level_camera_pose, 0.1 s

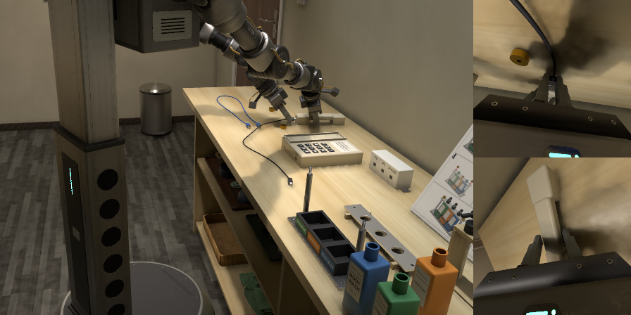R 327 583 1779, 27 82 51, 10 50 -86, 40. L 226 591 1769, 61 79 7, -12 0 99, 13. Base. Camera 615, 2 40 92, 100 -5 0
R582646695527582551510550414040 L556648692561579507488500599013 B500500500

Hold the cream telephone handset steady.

R581646695527582551510550414030 L558648692561579507488500599000
